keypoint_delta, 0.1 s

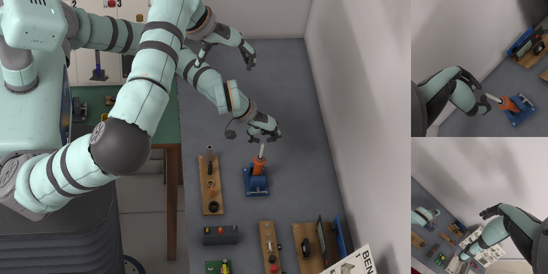R 76 922 880, 0 100 0, 100 0 8, 81, tips 13 -10 103, 18 89 104, 3 90 105. L 216 1366 1024, 6 100 1, -100 6 -7, 9, tips 15 -22 91, 15 -51 93, 5 -37 55. Base. Camera 1561, 4 80 60, 100 -4 0

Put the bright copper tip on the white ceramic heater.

R500500500 L471487491484500491514498493t498508500i498487499m500500505 B500500500
